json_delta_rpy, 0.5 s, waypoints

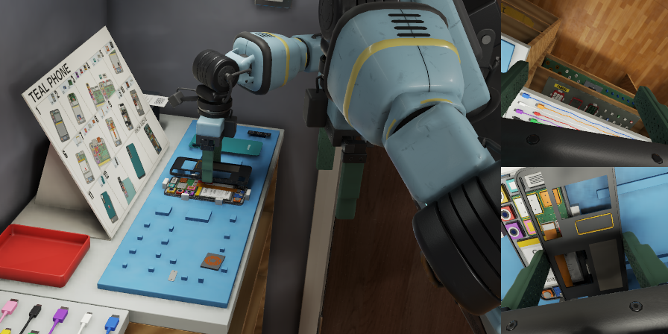R 431 -442 48, -1 0 -100, -25 -97 0, 76. L 331 157 335, 0 0 -100, 0 100 0, 110. Base. Camera 538 923 744, -12 -88 -45, -99 10 7

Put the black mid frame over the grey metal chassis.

{"right": {"position": {"x": 6.2, "y": 24.6, "z": -6.5}, "rotation": {"roll": 0.5, "pitch": -0.2, "yaw": 0.0}, "grip": 0.64}, "left": {"position": {"x": -0.2, "y": -0.4, "z": 0.1}}}
